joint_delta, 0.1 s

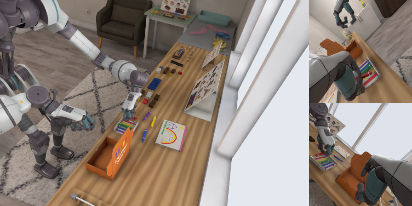R joints 59 64 -62 139 9 -66 66, 572 -176 166, 31 2 -95, 93 22 31, 13, tips 24 35 133, 26 82 135, 9 54 93. L joints 49 29 -29 97 70 -76 -65, 682 102 46, 21 -8 -98, 3 100 -7, 0, tips 24 -43 133, 27 -70 136, 9 -55 79. Torso joints 485. Base. Camera 1025 -661 916, -20 73 -66, 93 36 12

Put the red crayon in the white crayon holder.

R500500500500500500500501t500499501i500500500m500499500 L498498503492509499500501t501494498i501505497m500500500 B500500500
